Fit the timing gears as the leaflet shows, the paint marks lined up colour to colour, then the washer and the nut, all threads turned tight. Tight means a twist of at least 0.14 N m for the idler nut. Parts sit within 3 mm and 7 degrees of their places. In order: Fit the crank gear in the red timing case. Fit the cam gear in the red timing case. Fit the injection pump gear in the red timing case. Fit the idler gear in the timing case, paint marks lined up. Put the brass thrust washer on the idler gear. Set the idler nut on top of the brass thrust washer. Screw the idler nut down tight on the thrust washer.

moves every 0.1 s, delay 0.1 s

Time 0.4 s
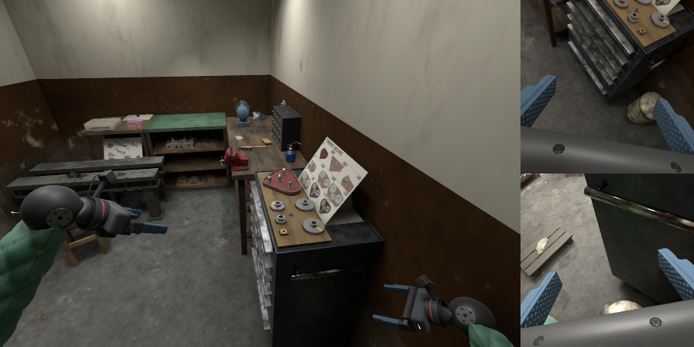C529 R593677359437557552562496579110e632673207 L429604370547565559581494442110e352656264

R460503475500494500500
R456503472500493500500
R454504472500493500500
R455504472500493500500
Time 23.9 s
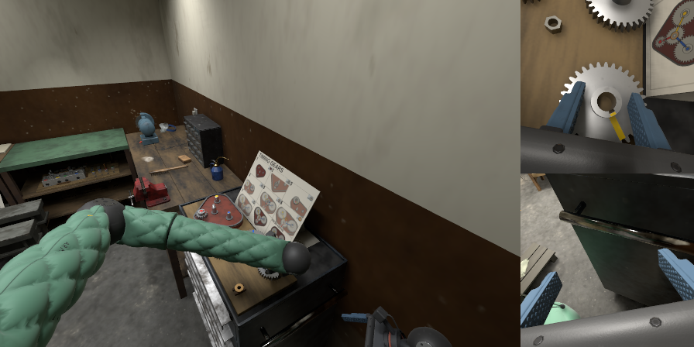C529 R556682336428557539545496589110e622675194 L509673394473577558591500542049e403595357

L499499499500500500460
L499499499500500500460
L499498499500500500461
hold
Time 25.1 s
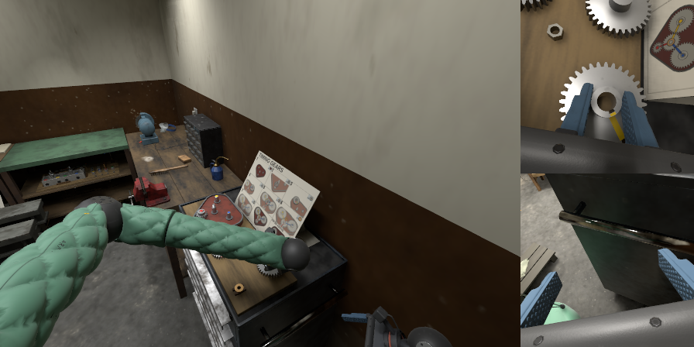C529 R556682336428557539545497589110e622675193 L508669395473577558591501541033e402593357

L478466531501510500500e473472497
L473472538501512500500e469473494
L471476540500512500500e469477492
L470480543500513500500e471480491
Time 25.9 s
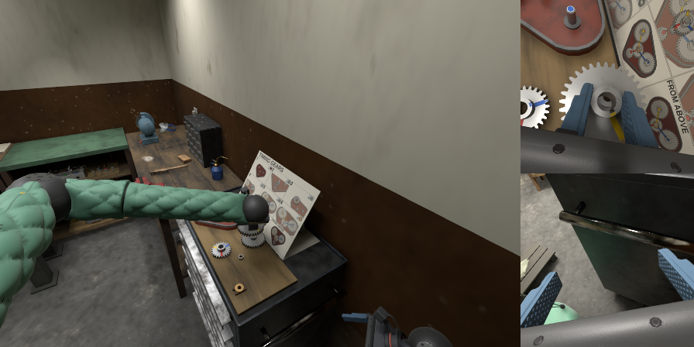C529 R556681336428557539545496589110e623675193 L490651425492577563599500512033e379574351

L469491544501513500500e484492492
L470492543501513500500e488491494
L470494543501513500500e492493496
L470495543501513500500e497496499
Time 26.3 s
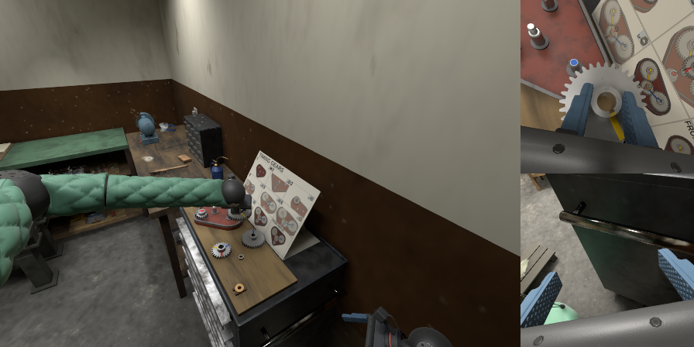C529 R556682336428557539545496589110e623675193 L478649443504577564600500493033e371570347

L469496544501513500500e498497499
L470498542500513500500e503498502
L470499542501514500500e507499505
L471501542501514500500e511501507
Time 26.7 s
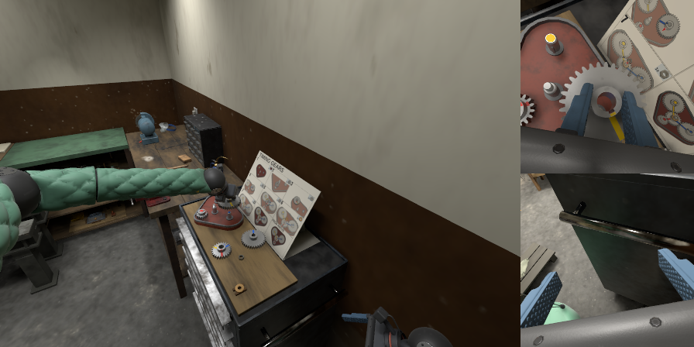C529 R556682336428557539545496589110e623675193 L466649462516577561597500475033e368568346

L471502543501514500500
L474504539501514500500
L476507533501514500500
L481510526501512500500
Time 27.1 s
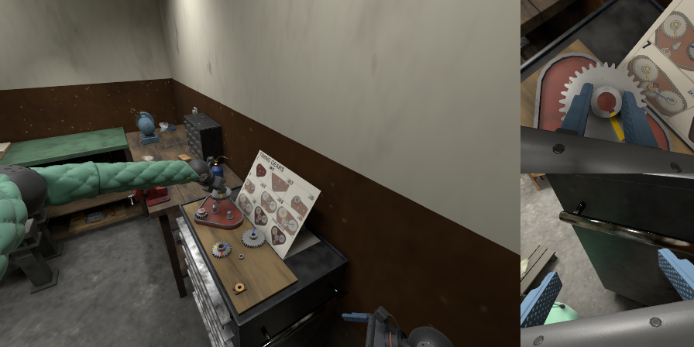C529 R556681336428557539545496589110e623675193 L453651481530577556589500453033e372570348

L487509519501510500500
L493507509501507500500
L498504502501505500500
L500500499
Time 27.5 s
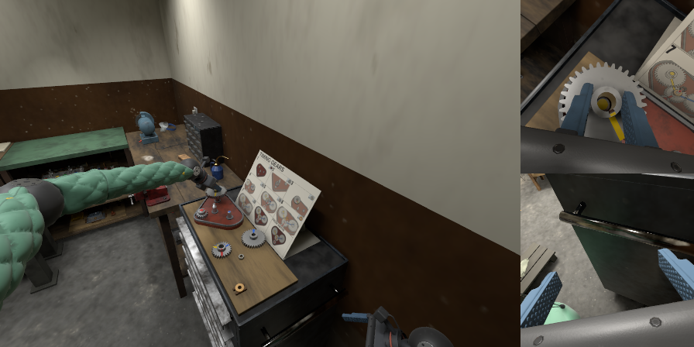C529 R556681335428557539545496589110e623675192 L449656488537577552582500443033e376577348

hold
hold
L501496498
hold
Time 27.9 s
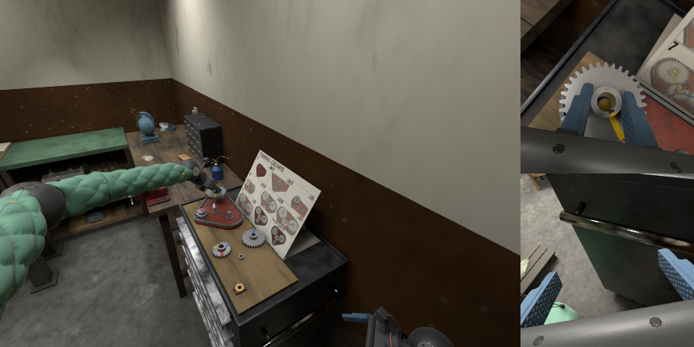C529 R556681336428557539545496589110e623675192 L448657488538577552581500441033e376578349

hold
hold
L502495497
hold
hold
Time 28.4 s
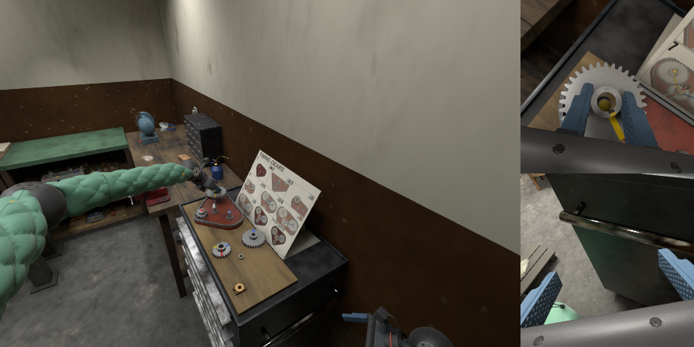C529 R556681336428557539545496589110e623675192 L449657488538577552581500441033e376578348

hold
hold
L500497498
L500499498
L500501497
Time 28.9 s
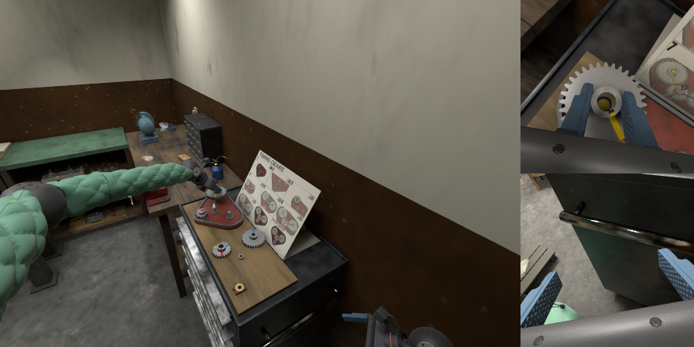C529 R556681336428557539545496589110e623675192 L449657488538577552581500441033e376578349

L500501497
L500501498
L500501498
L500502498
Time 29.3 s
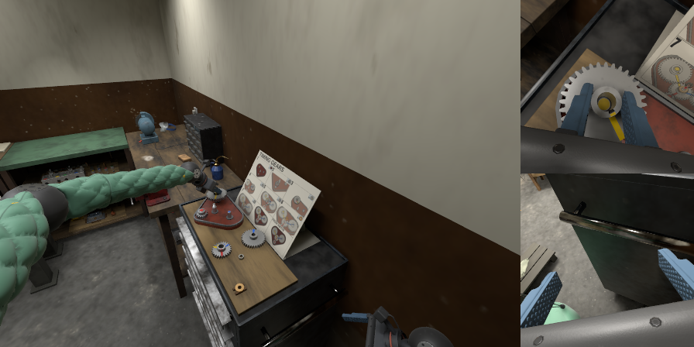C529 R556681336428557539545496589110e623675192 L449660488538577552581500441033e377580349

L500502498501500499500
L500501498
L500501498
L500501498500500500500
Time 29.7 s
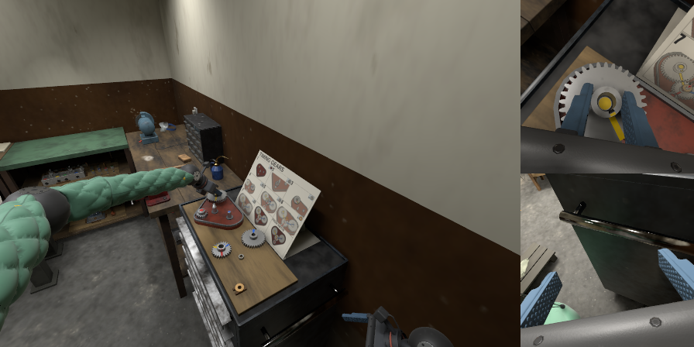C529 R556681336428557539545496589110e623675192 L449662488538576552581500441033e377581348

L500502498
L500501498
L500501498
L500501498
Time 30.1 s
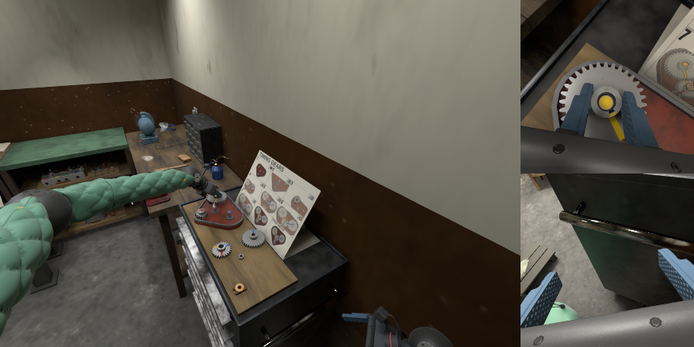C529 R556681336428557539545496589110e623675192 L449664488538576552581500441033e378583349

L500502498
L500500498
L500499498
hold
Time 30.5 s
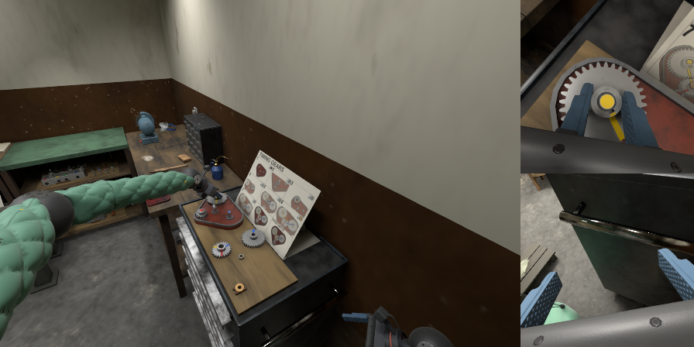C529 R556681336428557539545496589110e623675193 L449666488538576552581500441033e378584349

L500497498
hold
hold
L500498498500500500514
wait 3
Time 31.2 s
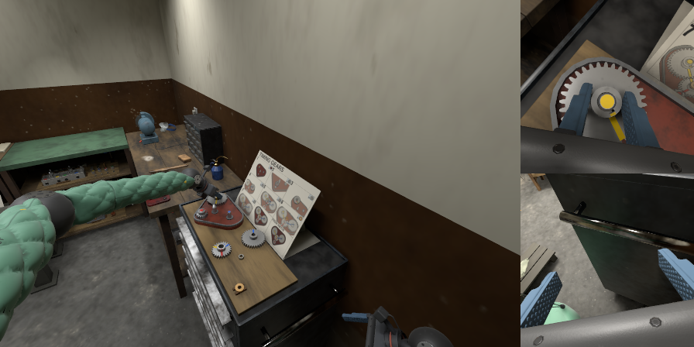C529 R556681336428557539545496589110e623675193 L449666488538576552581500441045e378584349

hold
hold
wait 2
L501492497500500500506
L503485495
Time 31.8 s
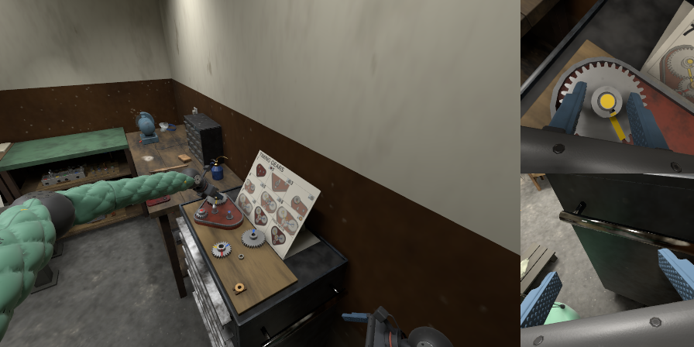C529 R556681336428557539545496589110e623675193 L449667488538576552581500441047e378584349

L508477489
L514473480501500500500e494482501
L521473470
L528477462501500500500
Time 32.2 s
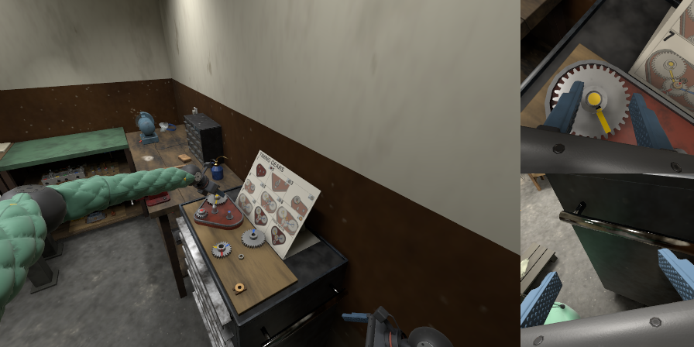C529 R556681336428557539545496589110e623675193 L452660484538576552581500441053e374578348

L532483457501500499500
L534487455
L535492454
L535496454500500499500
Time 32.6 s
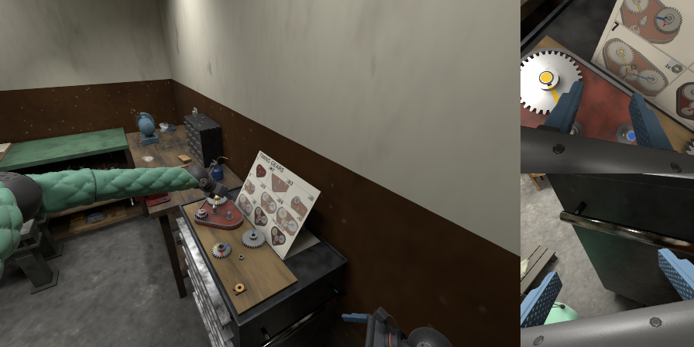C529 R556681336428557539545496589110e623675193 L464653469539575554581500441053e367570345

L534499455501500499500e499503499
L534501454501500499500e501507500
L534504455501500499500e502512500
L533508455501500499500e503518500
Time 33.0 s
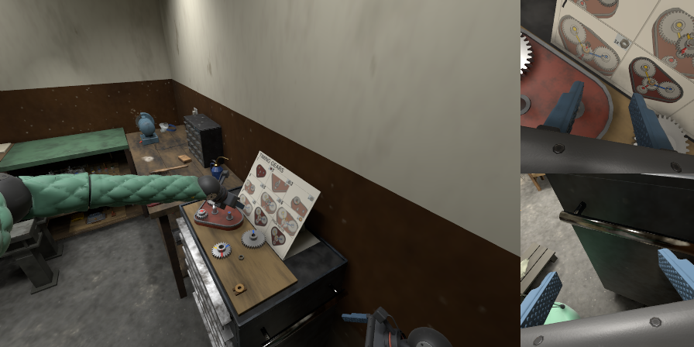C529 R556682336428557539545496589110e623675193 L478653450539574555581500442053e364570343

L531511459e507520502
L527513464501500499500e508521502
L522515471
L516517478
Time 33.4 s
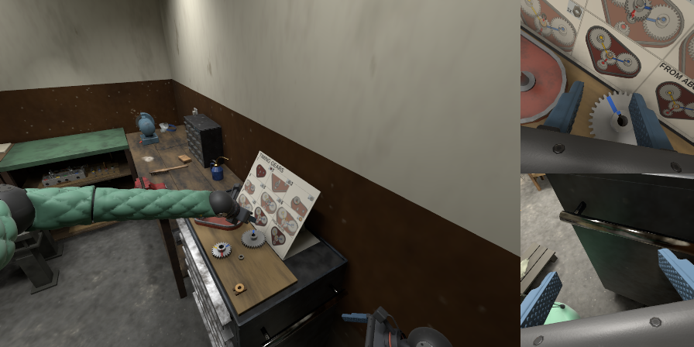C529 R556682336428557539545496589110e623675193 L490657434540573556581500442053e365577343

L509514487
L503511493
L500505497
hold
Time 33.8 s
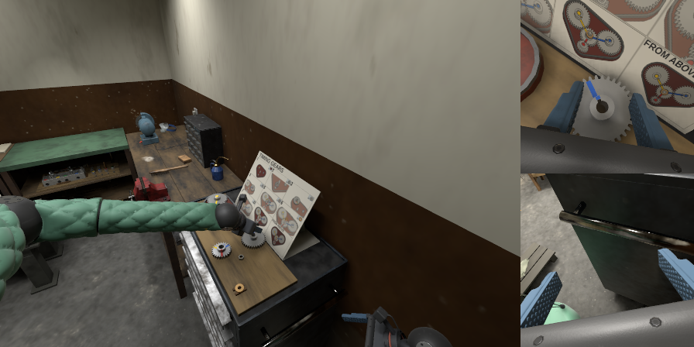C529 R556682336428557539545496589110e623675193 L495664428540572556581500442053e366584342

hold
hold
L500498499
hold
L499499499
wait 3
L500501499501500500496
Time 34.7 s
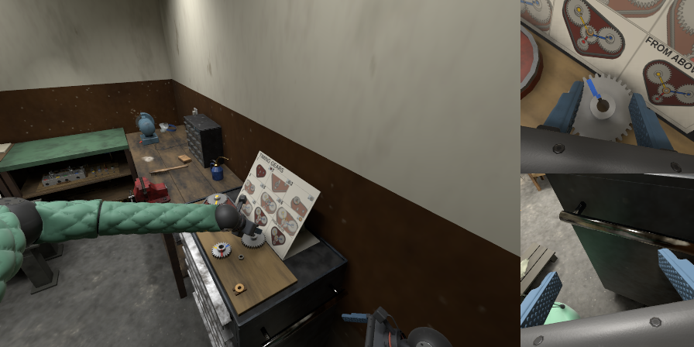C529 R556682336428557539545496589110e623675193 L495664428540572556581500442053e366584342

L500504499
L500509499
L500512499e507507503
L500514498e506508502
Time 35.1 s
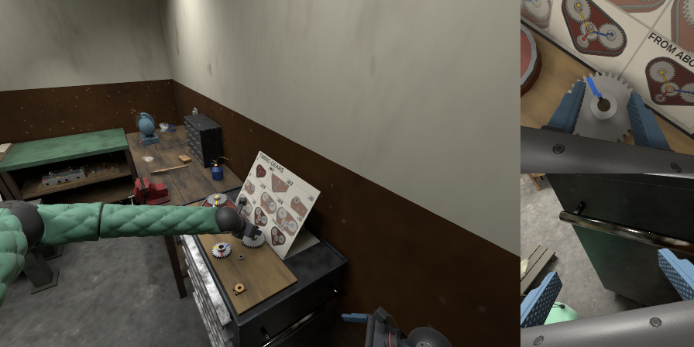C529 R556682336428557539545496589110e623675194 L495667428540572557581500442049e366586342

L500512498e506508502
L500509499e506507502
L500505499e505505502
L500501499e504502502
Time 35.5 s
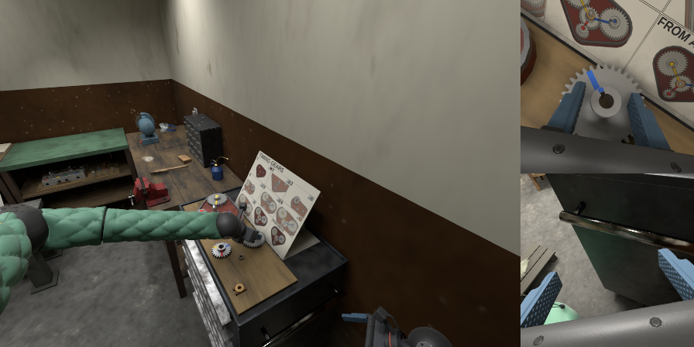C529 R556682336428557539545496589110e623675193 L495672428540572557581500442049e367588342

Le503500502
L500498499500500499460
L500498499500500499460
L499499499500500500460
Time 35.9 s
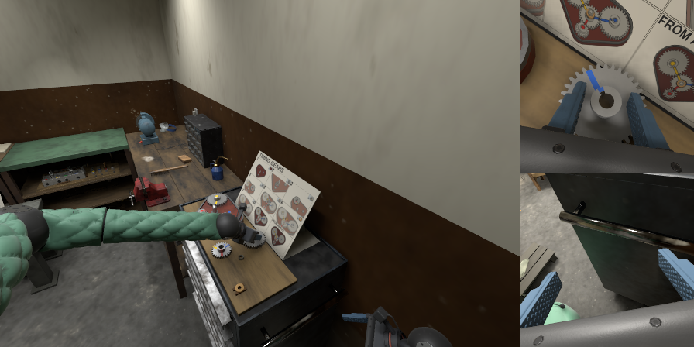C529 R556682336428557539545496589110e623675193 L495672428541572557581500442036e367589342

L500499499500500500490
L500499499500500500490
L500499499500500500490
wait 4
L499493499
L499486500500499500500
L496474503500497500500
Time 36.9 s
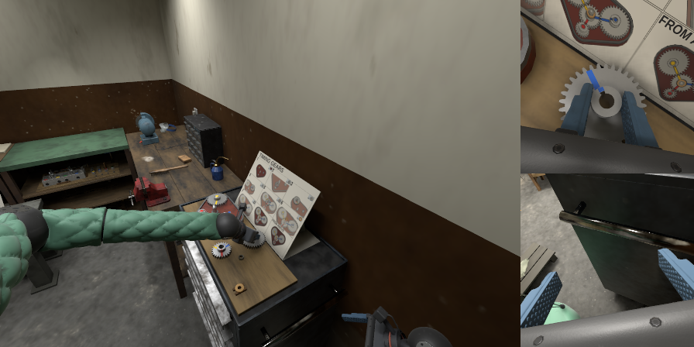C529 R556682336428557539545497589110e623675193 L494672428540572556581500442033e367589342

L493465506501494500500e499485503
L487461510501489500500e498486502
L483465514501485499500e502492503
L480472518501482499500e504498503
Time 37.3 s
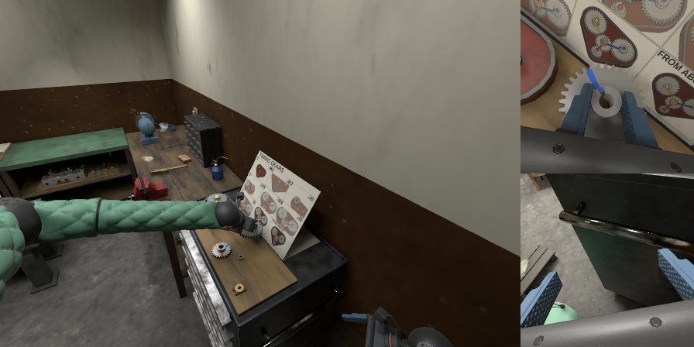C529 R556682336428557539545496589110e623675193 L491660431533572561587500451033e366584342

L479479520500481500500e508501505
L479485520500481500500e510503506
L480487520501481500500e510503506
L479491519501481500500e512504507
